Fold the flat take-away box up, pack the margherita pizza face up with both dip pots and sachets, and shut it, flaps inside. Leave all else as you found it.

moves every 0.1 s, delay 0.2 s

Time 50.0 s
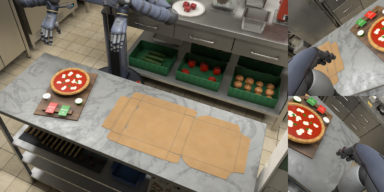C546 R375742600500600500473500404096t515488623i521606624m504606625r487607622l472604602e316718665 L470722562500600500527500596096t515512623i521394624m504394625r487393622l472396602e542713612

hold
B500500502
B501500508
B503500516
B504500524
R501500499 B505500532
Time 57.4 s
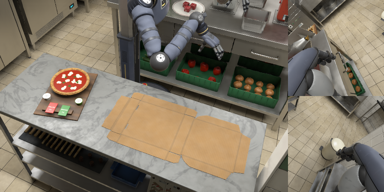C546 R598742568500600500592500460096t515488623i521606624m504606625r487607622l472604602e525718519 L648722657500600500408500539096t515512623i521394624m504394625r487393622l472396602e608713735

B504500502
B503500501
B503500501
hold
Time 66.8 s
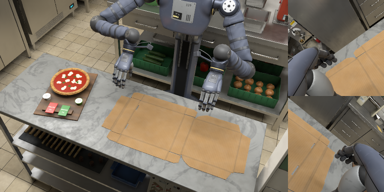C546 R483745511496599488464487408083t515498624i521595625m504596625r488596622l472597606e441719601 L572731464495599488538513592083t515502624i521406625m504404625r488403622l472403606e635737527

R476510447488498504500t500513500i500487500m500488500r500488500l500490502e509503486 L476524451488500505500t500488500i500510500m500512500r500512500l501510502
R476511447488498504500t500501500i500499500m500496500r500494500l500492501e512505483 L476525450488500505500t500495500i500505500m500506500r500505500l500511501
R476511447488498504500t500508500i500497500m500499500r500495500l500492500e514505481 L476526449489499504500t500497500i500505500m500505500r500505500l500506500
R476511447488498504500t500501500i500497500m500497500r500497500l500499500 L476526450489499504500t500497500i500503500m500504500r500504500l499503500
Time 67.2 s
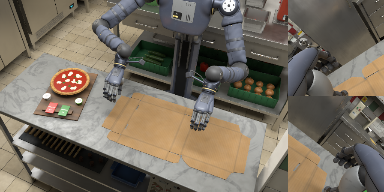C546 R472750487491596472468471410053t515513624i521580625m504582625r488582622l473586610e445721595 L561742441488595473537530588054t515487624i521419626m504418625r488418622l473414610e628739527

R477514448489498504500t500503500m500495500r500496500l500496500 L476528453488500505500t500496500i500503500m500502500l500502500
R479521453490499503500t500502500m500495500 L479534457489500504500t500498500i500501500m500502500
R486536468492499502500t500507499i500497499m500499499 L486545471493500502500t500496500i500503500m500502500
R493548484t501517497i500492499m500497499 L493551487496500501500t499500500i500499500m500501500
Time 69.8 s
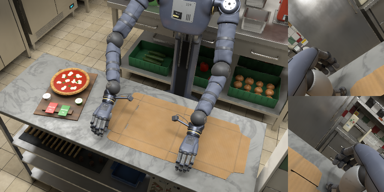C546 R458777458485587452474450417040t515521624i521576626m504576626r488577622l473579610e466731579 L547777414481587454533550580043t515481624i521423626m504423625r488422622l473420610e604736524

R501502505 L501503511t501509500
R501502505t501490501 L501502512t501509500
R501502507 L500502513t501510501
R496502519t500490500 L496503523
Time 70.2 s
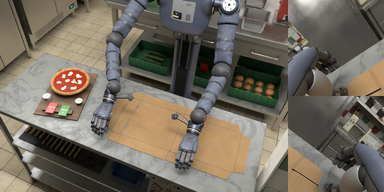C546 R458777459485587452474450417040t515521624i521576626m504576626r488577622l473579610e465732581 L547777417481586454533550580042t515480624i521423626m504423625r488422622l473420610e606740527

R491502532t500490500 L492503534
R488503539 L489503540t502509500
R487503540t498491500 L489503541e507519527
R487504539e478499537 L489503539e513515522
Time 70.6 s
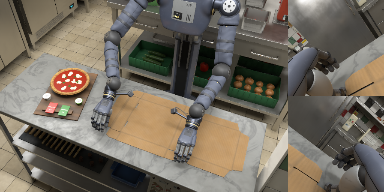C546 R457777467485587452474450417043t517518624i521576626m504576626r488577622l473579610e460734589 L546777427481586454533550580044t514482624i521423626m504423625r488422622l473420610e608748535

R489504538 L490504538e515512519
R489504538t497493500 L490504539e516509517
R488504539 L489504540e512509518
R488504539t496493501 L488504540e511508517
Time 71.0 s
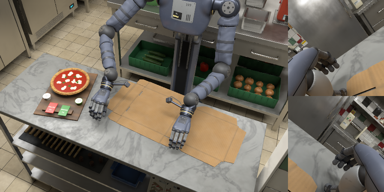C546 R452777483485586452474450418045t517517624i521576626m504576626r488577622l473579610e451735605 L541777443481586453533550580046t515484624i521423626m504423625r488422622l473420610e612754545

R489503537501499500500 L489504539e508507516
R491503529 L492504530t502507501e504507516
R493504521t497493500 L494504521e500505513
R495504516 L495504517e503503507
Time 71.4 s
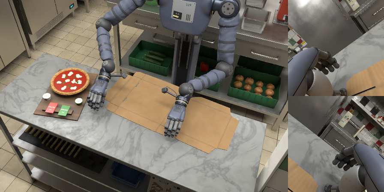C546 R448777500486586452474450417044t515517625i521576626m504576626r488577622l473579610e445732620 L537777460481586453533550580046t514484624i521423626m504423625r488422622l473420610e617758552

R495502514 L495502515501499500500t503508501e503502505
R496492508 L496492508
R496483501 L497483501
R499485497t501501500 L498485498t501503500
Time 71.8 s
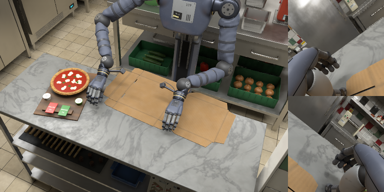C546 R446777507486587452475450417044t514517624i521576626m504576626r488577622l473579610e443730628 L535777468481587453532550580045t515483624i521423626m504423625r488422622l473420610e618759555

R500494499t502506500 L500494499t499496500
Lt498494499
Lt498494499
Rt501502500 L500500500
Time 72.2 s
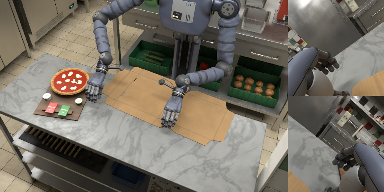C546 R445772507486587452475450417048t514513625i521576626m504576626r488577622l473579610e441726628 L534772468482587454532550581052t517490625i521423626m504423625r488422622l473420610e617758554

hold
Lt513487500i501506501m499506501r499507501l502500501
Lt512485500i501512498m500512496r498512498
Lt512474494i501512498r499512497l501499500
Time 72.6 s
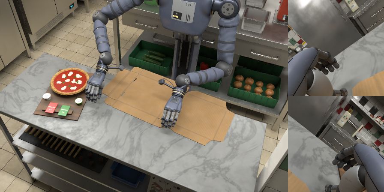C546 R445772507486587452475450417044t515517625i521576626m504576626r488577622l473579610e441726628 L534772468482587454532550581046t515484624i521423626m504423625r488422622l473420610e617758554

Lt509472489i500512497m500512496r500512497l500496500
Lt507473487i500512496m500511495r501511496l500495499
Lt505475484i499512496m500511495r501511496
Lt502478482i499511495m501510494r501511495l500495499
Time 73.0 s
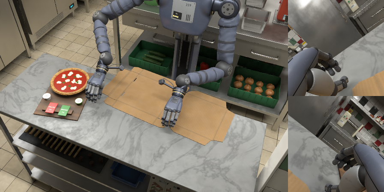C546 R445772507486587452475450417044t515517625i521576626m504576626r488577622l473579610e441726628 L534772468482587454532550581009t529459620i522435624m504436622r487435619l473419610e617758554

Lt501481484i499511495m501510494r501510495l501498500
Lt500485487i499511494m501509493r501510494l501498500
Lt500488490i499510494m500509493r502509494l500498500
Lt499489492i499510494m500508494r502509493l500497499
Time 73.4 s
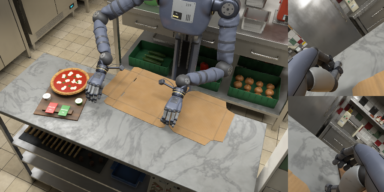C546 R445772507486587452475450417044t515517625i521576626m504576626r488577622l473579610e441726628 L534772468482587454532550581000t535433602i521448619m505449615r488449614l472413610e617758554

Lt499490494i500510493m500507495r501508493
Lt499493496i499509493r501507493l500499500
Lt498494496l500496499
Lm500501499r500502498
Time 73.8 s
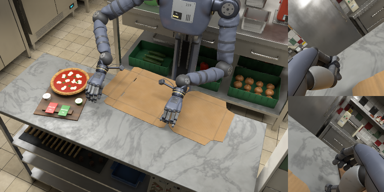C546 R445772507486587452475450417044t515517625i521576626m504576626r488577622l473579610e441726628 L534772468482587454532550581000t537424597i521456614m505460607r490460606l472413610e617758554

Lt498495496l500498499
L501499500
hold
hold
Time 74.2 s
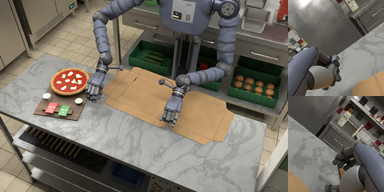C546 R445772507486587452475450417044t515517625i521576626m504576626r488577622l473579610e441726628 L534772468482587454532550581000t537423597i520460611m505462605r490464601l472410609e617758554

Lt500496495
R502500504 L500501501500501500500t502496494
R512500523500498500500 L501502504503503498500t503496494
R522500544500496500500 L502503507506505496500t505496492
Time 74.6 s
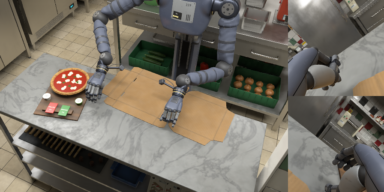C546 R445772507486587452475450417044t515517625i521576626m504576626r488577622l473579610e441726628 L534771468482587454532550581000t537422597i520461610m505462605r490464601l472410609e618758554

R527500554499495500500 L503503509507506496500t506497490
R528500555500495500500e498481543 L503504509508507496500t506498490
R528501554500496500500e497476539 L503505508508507496500t506498491
R527501553500496500500 L503505507508507495500t506498493
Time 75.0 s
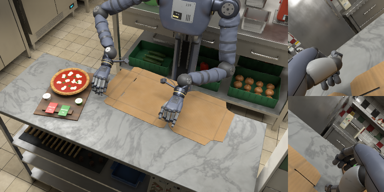C546 R453772523488587451479450416044t515517625i521576626m504576626r488577622l473579610e440723642 L535773471483591461540542582000t543417587i519465607m505462605r490464601l472410609e621757551

R527501554500495500500 L503505507508507495500t506497493
R527501555500495500500 L502504508508507496500t505497493
R527502555500495500500 L503506509508506496500t504496493
R527503554501495500500 L503507508507506496500
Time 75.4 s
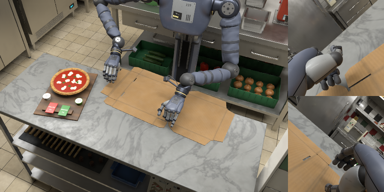C546 R465772547491586451485450415044t515517625i521576626m504576626r488577622l472579610e439711658 L536775475486596474551529581000t551414577i519465607m505462605r490464601l472410609e624754546

R526507550501496500500 L502511506506506496500
R522513544500496499500 L501515505505504497500t500499498
R512515526 L501516503503502498500
R502514506500499500500e504510502 L500514501
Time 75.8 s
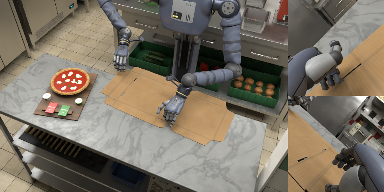C546 R478773571494587450491450414044t515517625i521576626m504576626r488577622l473579610e438698664 L538779479490599486560517578000t555410570i519465607m505462605r490464601l472410609e626752542

R497509495 L500509500
R494503491
R489500489 L500503500501500500500i501499502
R484500488 Li501498503
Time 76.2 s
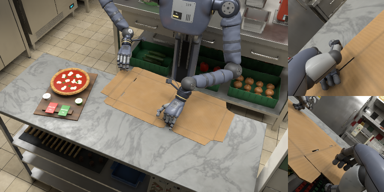C546 R480779577496586450493449414044t515517625i521576626m504576626r488577622l473579610e439700665 L538784480492599488562514577000t555409569i519466606m505462605r490464601l472410609e626752543

R481500487 L501502501500500500500i501496504
R482500487 Li500495505
R486500490 Li500495505
R490500493 Li500494505
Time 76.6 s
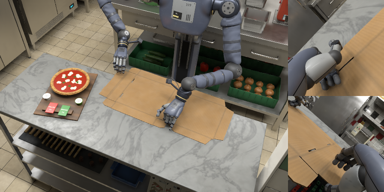C546 R474779571496586450493450414044t515517625i521576626m504576626r488577622l473579610e438698664 L538784480491599489562514577000t554409569i520466606m505462605r490464601l472410609e626752543

R492500493
R493500494
R496500496t499502500 Li502497504
R499498499t499502499 L501502499i502498503
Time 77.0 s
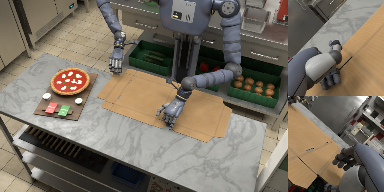C546 R469779568496586450493450414045t515517625i521576626m504576626r488577622l473579610e437698663 L538784480491599489562514577000t554409569i518464607m505462605r490464601l472410609e626752543

R502488503 L501492499i501499503
R503480506 L500483500i500499502
R502485504t500499501 L500485500i500502499
R501495502t500499501 Li500502497
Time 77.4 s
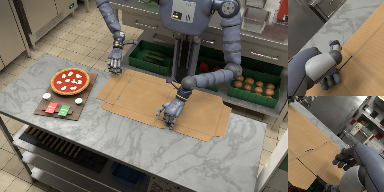C546 R468777568496586450493450414043t515518624i521576626m504576626r488577622l473579610e436695662 L538783480492599490562513577000t554409569i520463610m505462605r490464601l472410609e627752542

L500499500
hold
hold
hold
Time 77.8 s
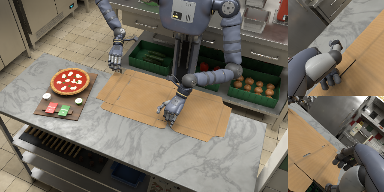C546 R469773569496586450493450414044t515518625i521576626m504576626r488577622l473579610e434690659 L538779480492599489562514577000t555409569i520464607m505462605r490464601l472410609e627751542

Re501502504
Re504505509
Re507508512
Re510510519
Re517517526
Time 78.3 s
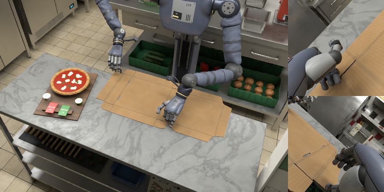C546 R469773569496587450493450414044t515518625i521576626m504576626r488577622l473579610e435691661 L538779480492599489562514577000t554409569i520464607m505462605r490464601l472410609e626751541

Re524523532
R500499500500500500500e528525534
Re530526530
Re529524525
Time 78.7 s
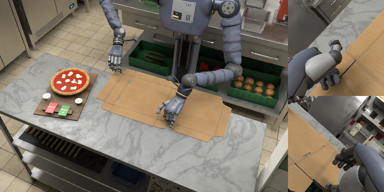C546 R469773569496587450493450414044t515518625i521576626m504576626r488577622l473579610e442697672 L538779480492599489562514577000t554409569i520464607m505462605r490464601l472410609e626751541

Re526521519 L500500500
Re523519514
Re520516511
Re517513508
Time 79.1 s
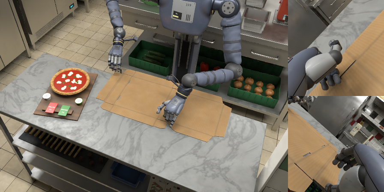C546 R469773569496587450493450414044t515518625i521576626m504576626r488577622l473579610e454708683 L538779480491599489562514577000t554409569i520464607m505462605r490464601l472410609e626751541

Re515511506
Re513510505
Re512509504
Re510508504
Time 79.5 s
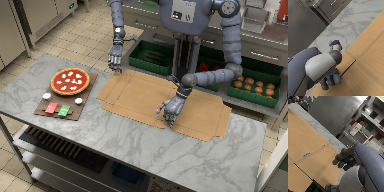C546 R469773569496587450493450414044t515518625i521576626m504576626r488577622l473579610e462714687 L538779480492599489562514577000t555409569i520464607m505462605r490464601l472410609e626751542

Re510507503
Re510507503
hold
Re504503501
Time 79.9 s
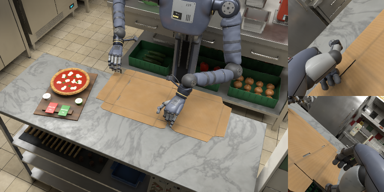C546 R469773569496587450493450414044t515518625i521576626m504576626r488577622l473579610e467717689 L538779480492599489562514577000t555409569i520464607m505462605r490464601l472410609e626751542

hold
hold
hold
R523501494503490501500 L493490496500499500500
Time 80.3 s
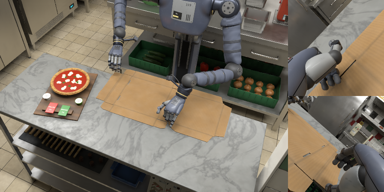C546 R469773569496587450493450414044t515518625i521576626m504576626r488577622l473579610e469719689 L538779480491599489562514577000t554409569i520464607m505462605r490464601l472410609e626751542

R546502488507480503500 L485482492500498500500
R551502486508477503500 L478486488500497500500
R548503487507478502500 L474495485500497500500
R545502489507479502500e467501455 L473498485500497500500
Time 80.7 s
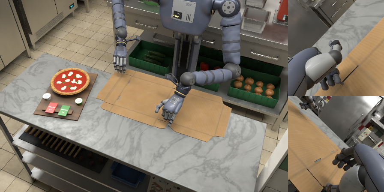C546 R479773566501589454507454411044t515518625i521576626m504576626r488577622l472579610e460717684 L535775478491599489561514578000t554409569i520464607m505462605r490464601l472410609e623750539

R544501490507480503500e478510457 L475498487500497500500e475491488
R545501490507480503500e488520458 L475499487e479486483
R549502488507478502500e497531455 L473501485499498500500e477485484
R554503486508476502500 L472505485500497501500e472488491
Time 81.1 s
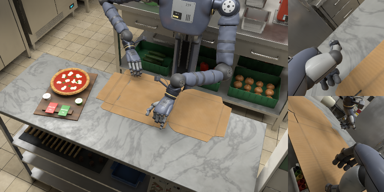C546 R499775561510593466537465414044t515518625i521576626m504576626r488577622l472579610e445718665 L523773472492599489557513581000t554409569i520464607m505462605r490464601l472410609e610747535

R555502486508476502500 L476512487500497501500e474492498
R547504489507479502500 L484518491499497500500e481497502
R527513495504488501500 L494521498
R509517499 L501517503
